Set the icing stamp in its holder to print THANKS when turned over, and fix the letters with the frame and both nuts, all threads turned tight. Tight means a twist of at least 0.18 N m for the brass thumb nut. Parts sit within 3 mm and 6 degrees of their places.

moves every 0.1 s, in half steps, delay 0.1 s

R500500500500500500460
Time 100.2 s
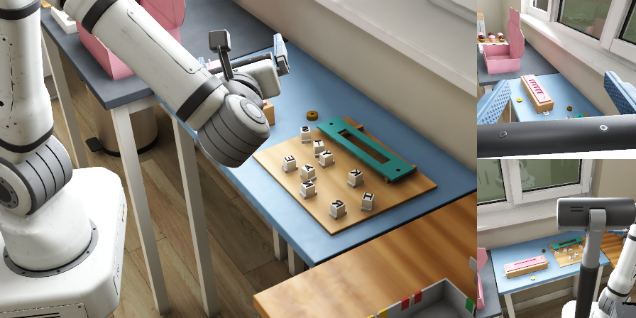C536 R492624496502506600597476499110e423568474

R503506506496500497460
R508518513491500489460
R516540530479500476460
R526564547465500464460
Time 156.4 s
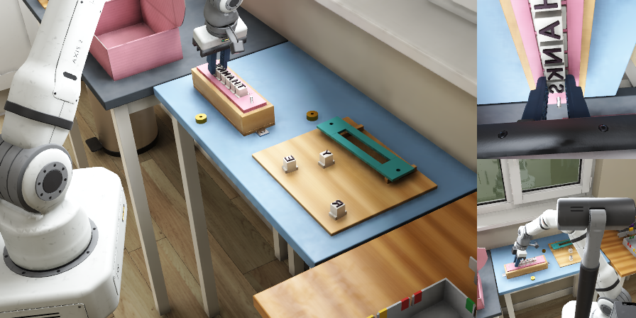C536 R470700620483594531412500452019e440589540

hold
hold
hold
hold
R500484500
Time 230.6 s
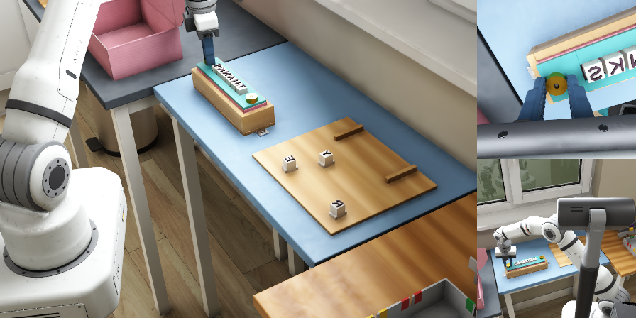C536 R465700629500600500512500401025e433597553

R500500500502618500500
R500500500502618500500
R500500500502618500500
R500500500502618500500
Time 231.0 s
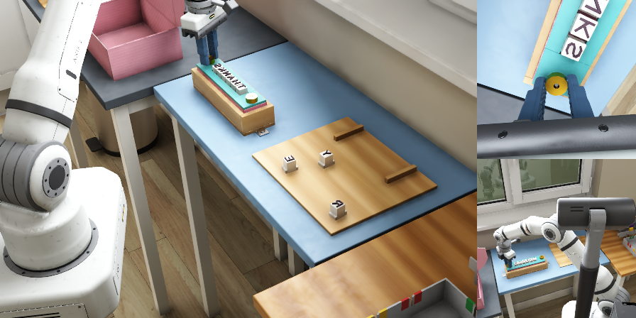C536 R465700629500600500436500423025e433597553

R500500500502618500500
R500500500502616500500
R500500500500616500500
R500500500500618500500
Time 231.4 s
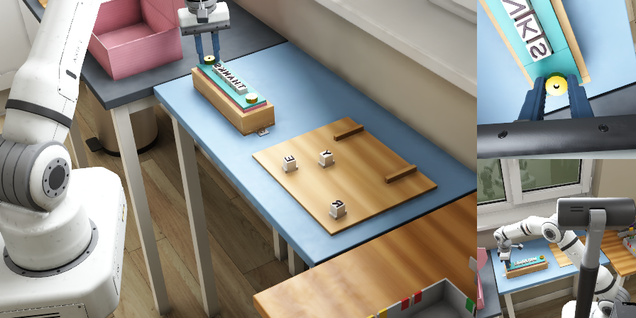C536 R465700629500600500400500494025e433597553

R500500500500618500500
R500500500502618498500
R500500500502618498500
R500500500502618500500
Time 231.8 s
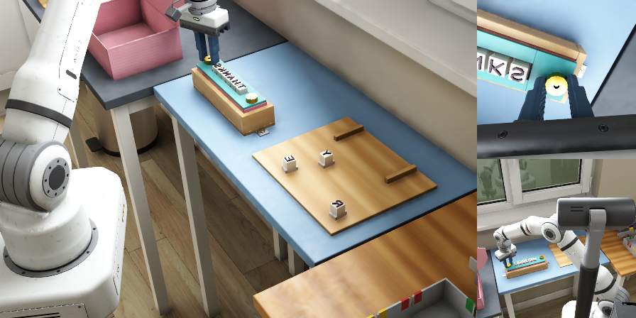C536 R465700629500600500427500568025e433597553

R500500500500616500500
R500500500502612500500
R500500500502576500500
R500500500502534500500
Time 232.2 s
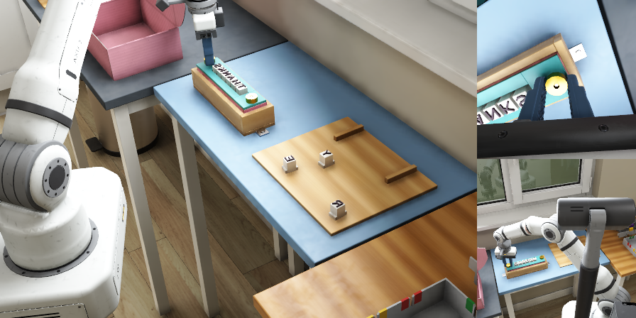C536 R465700629500600500497500600025e433598554

hold
hold
R500500500500500500510
R500500500500500500507
hold
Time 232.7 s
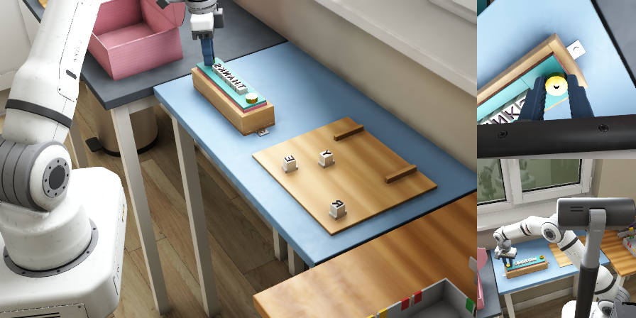C536 R465700629500600500503500600024e433598553

hold
R500500500500496500500
R500500500500460500500
R500500500500416500500
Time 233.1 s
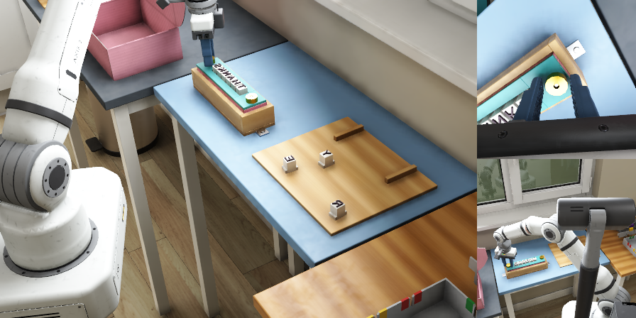C536 R465700629500600500503500600031e433598554

R500500500500388500500
R500500500498384500500
R500500500498384500500
R500500500498382500500
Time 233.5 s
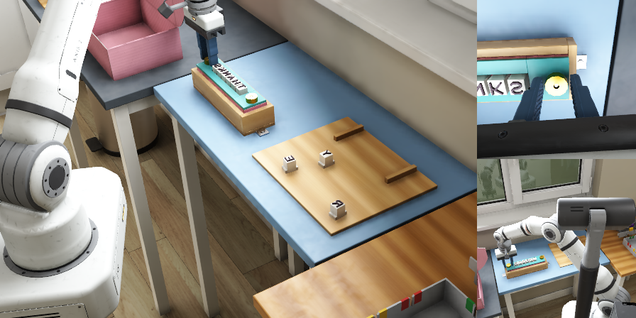C536 R465700629500600500440500580032e433597553

R500500500498382500500
R500500500498382500500
R500500500500382500500
R500500500500382500500
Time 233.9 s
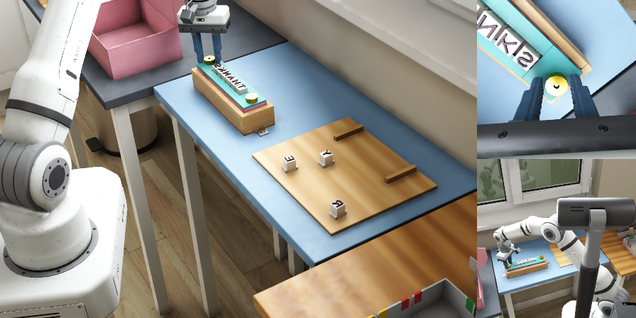C536 R465700629500600500401500511032e433598554

R500498500500384500500
R500500500498384500500
R500500500498382500500
R500500500498382500500
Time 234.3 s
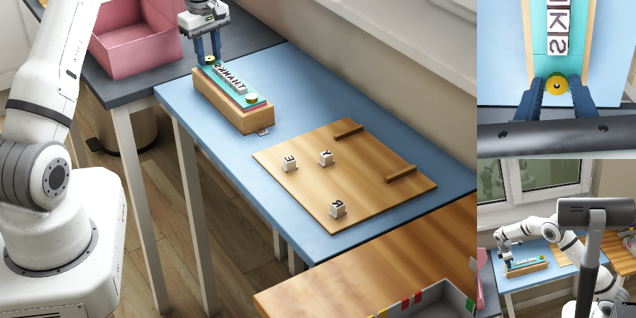C536 R465700629500600500423500436032e433598553

R500500500500382500500
R500500498500384500500
R500500498500384500500
R500500500500388500485
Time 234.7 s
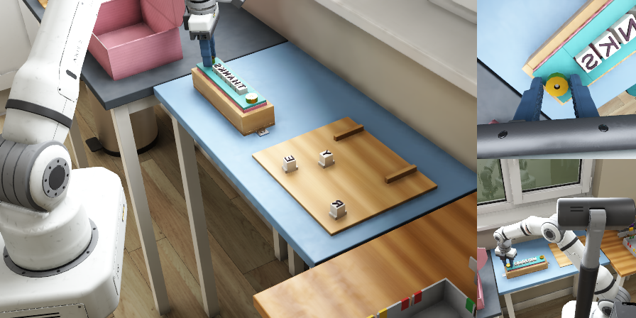C536 R465700629500600500494500400032e433598553

R500500500500422500500
R500498500
hold
R500498500500504500500
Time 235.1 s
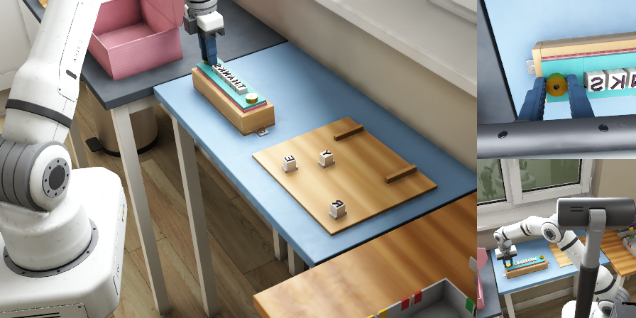C536 R465700629500600500547500412025e433597553

R500498500500540500500
R500498500500584500500
R500498500500612500500
R500498500500616500500
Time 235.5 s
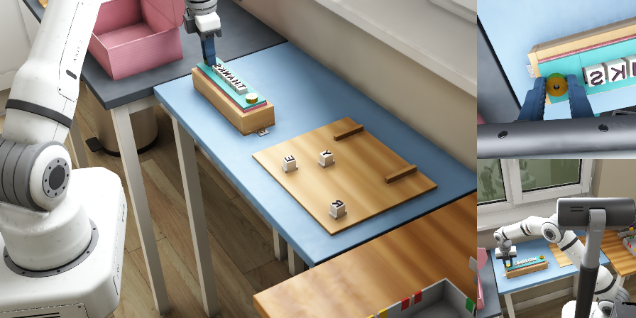C536 R465700629500600500522500402025e433598553

R500500500502618500500
R500500500502618500500
R500500500502618500500
R500500500502616500500
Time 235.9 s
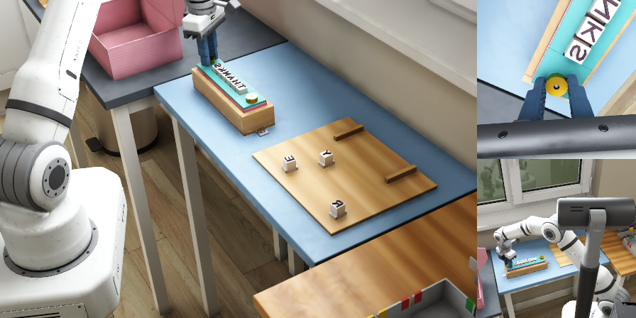C536 R465700629500600500444500417025e433598554

R500500500502618500500
R500500500500618500500
R500500500500618500500
R500500500500616498500
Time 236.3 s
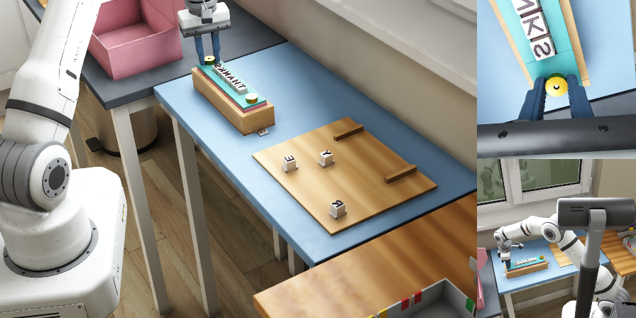C536 R465700629500600500401500484025e433598554

R500500500502616498500
R500500500502618500500
R500500500502618500500
R500500500500618500500
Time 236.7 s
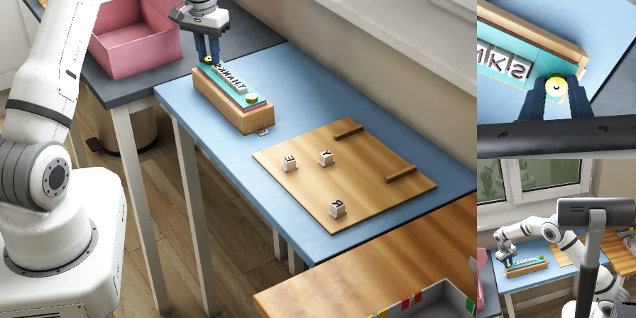C536 R465700629500600500420500560025e433598553

R500500500500618500500
R500500500502612500500
R500500500502576500500
R500500500500534500500
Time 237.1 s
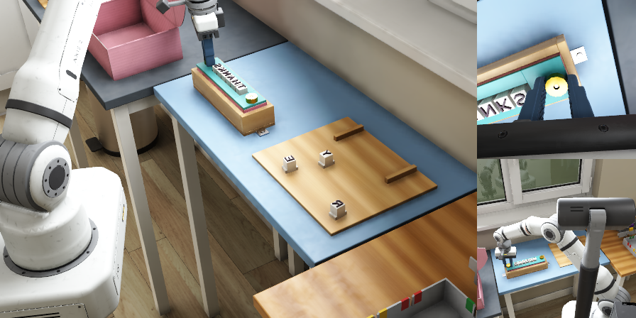C536 R465700629500600500488500599025e433598554

hold
hold
R500500500500500500510
R500500500500500500507
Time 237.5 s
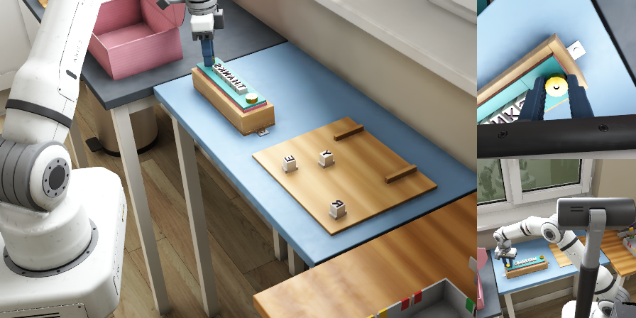C536 R465700629500600500503500600025e433598554

hold
hold
R500498500500494500500
R500498500500458500500
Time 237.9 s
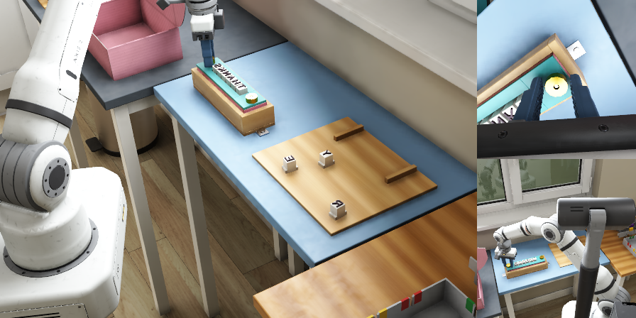C536 R465700629500600500503500600032e433598554

R500498500500416500500
R500500500500390500500
R500500500498384500500
R500500500498384500500
